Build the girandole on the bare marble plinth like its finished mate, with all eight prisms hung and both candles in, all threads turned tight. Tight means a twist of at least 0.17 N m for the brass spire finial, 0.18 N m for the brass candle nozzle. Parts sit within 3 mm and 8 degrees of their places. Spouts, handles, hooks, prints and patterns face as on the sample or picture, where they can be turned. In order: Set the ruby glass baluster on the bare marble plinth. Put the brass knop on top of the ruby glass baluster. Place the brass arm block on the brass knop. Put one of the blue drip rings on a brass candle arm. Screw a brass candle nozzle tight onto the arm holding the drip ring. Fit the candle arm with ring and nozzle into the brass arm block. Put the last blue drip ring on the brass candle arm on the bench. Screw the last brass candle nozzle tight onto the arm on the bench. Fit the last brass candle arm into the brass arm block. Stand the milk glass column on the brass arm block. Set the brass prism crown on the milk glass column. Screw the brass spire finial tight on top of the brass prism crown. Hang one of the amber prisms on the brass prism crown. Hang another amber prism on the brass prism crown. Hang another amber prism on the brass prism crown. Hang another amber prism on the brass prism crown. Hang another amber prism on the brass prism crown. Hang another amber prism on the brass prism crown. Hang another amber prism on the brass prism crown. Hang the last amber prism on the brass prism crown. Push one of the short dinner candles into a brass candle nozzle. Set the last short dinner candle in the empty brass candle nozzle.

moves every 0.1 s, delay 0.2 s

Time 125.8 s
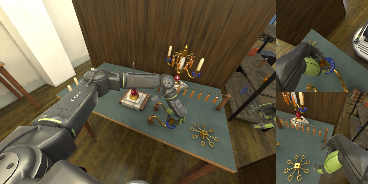C542 R618594311455587521541499591034t515513624i516580626m506543574r490540566l479539559e628567204 L544623328494600503430493571017t522471627i521436624m502442622r490460566l478461560e459565333 E524542

L499500500500502499500
hold
hold
L498499500499507500500e507498499
L498500500499514500500
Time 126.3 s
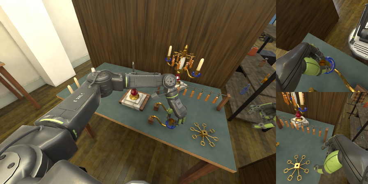C542 R618594311455587521541499591034t515513624i516580626m506543574r490540566l479539559e628567204 L544623328494600503435494576016t523470627i521435625m502443622r490460566l478461560e460566333 E524542

L499500500499516500500
L498500500499515500500
L498500500499510500500
Lt491475492m502509494
Lt490475493
